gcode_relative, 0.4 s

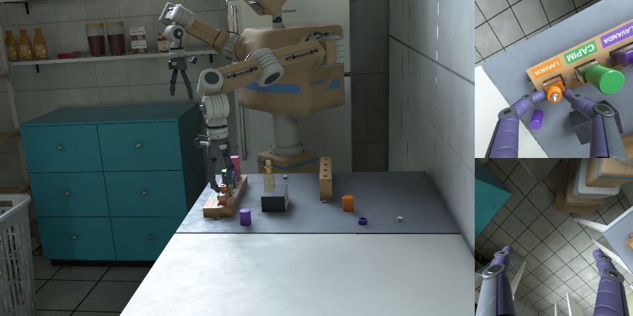R 308 -269 271, 0 0 -100, 0 100 0, 126, tips 0 -74 146, 0 74 147. L 532 330 86, 0 0 -100, -92 -38 0, 30, tips 0 23 146, 0 -23 147. Base. Camera 1321 1584 581, -54 -80 -27, -81 58 -7

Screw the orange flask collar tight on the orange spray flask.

T1 G91 G1 X0.1 Y-0.4 Z-0.1
T2 G91 G1 X0.1 Y-0.3 Z0.1 A0.2 B0.0 C28.3 S21.7
T2 M100 (thumb) 0.0 -3.5 0.0
T2 M100 (index) 0.0 4.7 0.2
